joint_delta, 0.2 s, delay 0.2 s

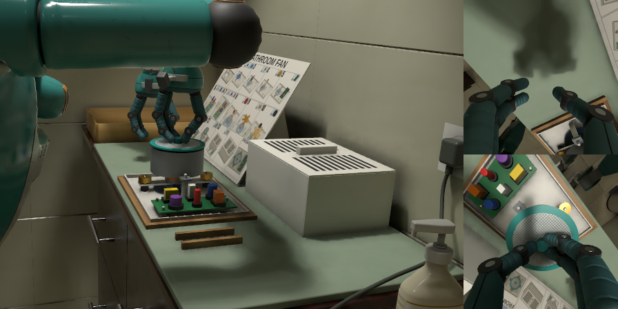R joints 107 34 -69 103 93 -94 -48, 407 31 129, 0 0 -100, -77 64 0, 8, tips 0 -13 145, 12 12 146, -12 11 146. L joints 82 80 -60 124 -89 87 30, 405 248 84, 0 0 -100, 83 -56 0, 33, tips 0 26 146, 12 -25 147, -12 -25 147. Torso joints 436. Base. Camera 128 -963 362, 36 90 -25, 93 -35 6

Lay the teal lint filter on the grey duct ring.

R496499498500495503500504t500497500i500503500m500503500 L500500500500500500500501t500500500i500500500m500500500 B500500500
